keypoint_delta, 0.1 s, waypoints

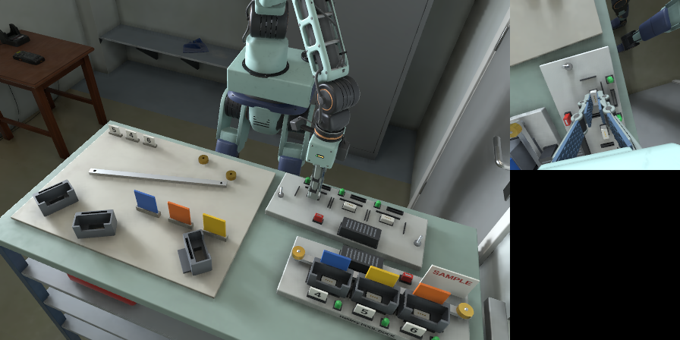R 185 689 645, 0 100 0, 40 0 92, 13. Base. Camera 1616, 3 70 72, 100 -5 0

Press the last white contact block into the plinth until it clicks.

R499508500507500512497500488 B500500500
